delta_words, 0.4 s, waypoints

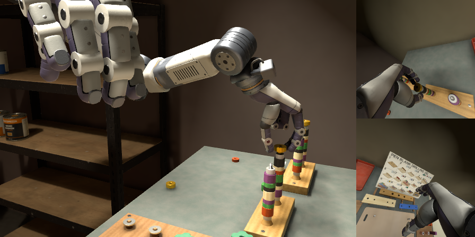R -74 32 258, 0 100 0, 69 0 -72, 96, tips 15 -12 123, 21 106 124, 4 106 125, -13 107 122, -28 104 102. L 212 233 664, 0 100 -1, -97 0 -25, 30, tips 15 -24 124, 24 -69 126, 7 -69 125, -10 -40 66, -22 -40 59. Camera 387, 0 25 97, 100 0 0

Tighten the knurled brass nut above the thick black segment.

R right 0 L near 2 ccw 39 tipleft 1 close 6t500495500i500506500m500505500r500500500l500500500
